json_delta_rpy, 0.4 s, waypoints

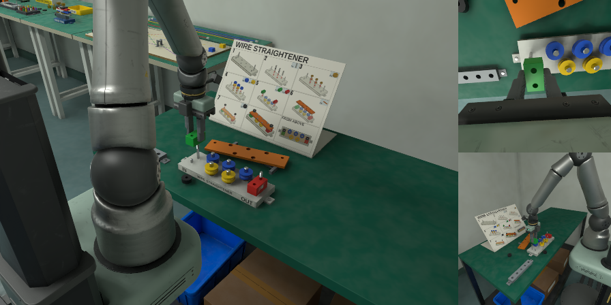R 396 187 111, 0 -1 -100, 3 -100 1, 29. Base. Camera -244 -451 627, 66 53 -54, 63 -77 1

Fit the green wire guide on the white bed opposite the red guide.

{"arm": {"position": {"x": -0.4, "y": 6.8, "z": -8.3}, "rotation": {"roll": 0.3, "pitch": -0.1, "yaw": 0.0}, "grip": 0.00}, "base": {"forward": 0.0, "left": -0.6, "turn_left": 0.0}}
